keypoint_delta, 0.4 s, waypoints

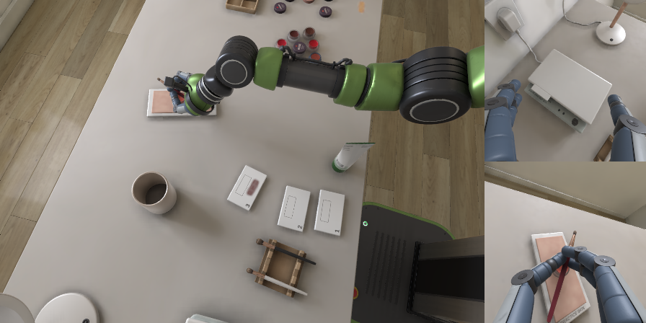R -160 613 415, -62 61 49, 24 -45 86, 0, tips 0 -7 145, 12 3 145, -12 10 147. L -8 518 -192, -55 81 -20, -29 5 96, 126, tips 0 75 145, 12 -74 147, -12 -74 147. Camera 692, 1 94 35, 100 -1 0

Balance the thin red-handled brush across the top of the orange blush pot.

R499514508498503493500499501t500504498i500499499m500489495 L500500501
